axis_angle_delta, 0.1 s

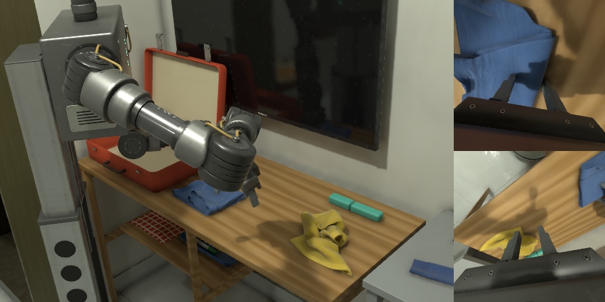R 436 -171 933, 24 25 -94, -31 93 17, 35. L 389 175 777, -9 -7 -99, 83 54 -12, 56. Base. Camera 261 -1461 1727, 8 89 -44, 99 -12 -7

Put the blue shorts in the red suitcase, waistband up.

right position: 0.0 0.0 0.0
left position: 0.0 0.0 -0.1; rotation: 0.69 -0.72 -0.02 0.1; gripper: 5.3
base: 0.0 0.0 0.0
